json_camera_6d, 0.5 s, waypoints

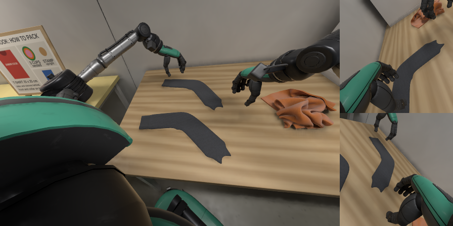R 259 -62 408, 13 61 78, -21 -75 62, 53, tips 15 13 124, 21 80 126, 4 81 125, -12 82 122, -28 83 109. L 29 -210 580, 19 65 73, -95 30 -2, 52, tips 15 -13 124, 21 -80 125, 4 -80 125, -12 -81 122, -28 -83 109. Base. Head 42 39. Camera 1209, -15 -65 -74
{"right": {"position": [0.259, -0.062, 0.408], "rotation": [-0.970, 0.243, -0.026, -0.205, -0.754, 0.623], "gripper": 0.053, "thumb": [0.015, 0.013, 0.124], "index": [0.021, 0.080, 0.126], "middle": [0.004, 0.081, 0.125], "ring": [-0.012, 0.082, 0.122], "little": [-0.028, 0.083, 0.109]}, "left": {"position": [0.029, -0.210, 0.580], "rotation": [0.232, 0.697, -0.679, -0.954, 0.301, -0.018], "gripper": 0.052, "thumb": [0.015, -0.013, 0.124], "index": [0.021, -0.080, 0.125], "middle": [0.004, -0.080, 0.125], "ring": [-0.012, -0.081, 0.122], "little": [-0.028, -0.083, 0.109]}, "base": [0.000, 0.000, 0.000], "head": [0.725, 0.680]}

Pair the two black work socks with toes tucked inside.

{"right": {"position": [0.210, -0.071, 0.504], "rotation": [-0.937, 0.329, -0.115, -0.327, -0.717, 0.615], "gripper": 0.053, "thumb": [0.015, 0.013, 0.125], "index": [0.021, 0.080, 0.126], "middle": [0.004, 0.081, 0.125], "ring": [-0.012, 0.082, 0.122], "little": [-0.027, 0.083, 0.109]}, "left": {"position": [-0.031, -0.218, 0.688], "rotation": [0.109, 0.731, -0.674, -0.975, 0.211, 0.071], "gripper": 0.052, "thumb": [0.015, -0.014, 0.125], "index": [0.021, -0.081, 0.125], "middle": [0.004, -0.080, 0.125], "ring": [-0.012, -0.082, 0.122], "little": [-0.027, -0.083, 0.110]}, "base": [0.000, 0.000, 0.000], "head": [0.724, 0.680]}
